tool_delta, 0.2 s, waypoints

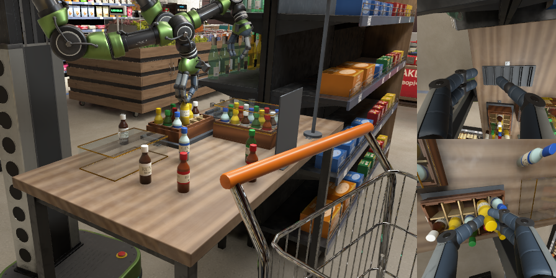R -71 291 1282, -10 98 -15, -53 -18 -83, 5, tips 0 -10 144, 12 11 146, -12 12 146. L 135 182 1726, -12 99 10, 73 16 -66, 32, tips 0 26 145, 12 -24 147, -12 -24 147. Base. Camera 1283, 1 32 95, 100 -3 0

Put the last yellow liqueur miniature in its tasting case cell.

R499495529501501500495t500518491i500485493m500483492 L500500500500500500501t500500500i500499500m500500500 B500499500
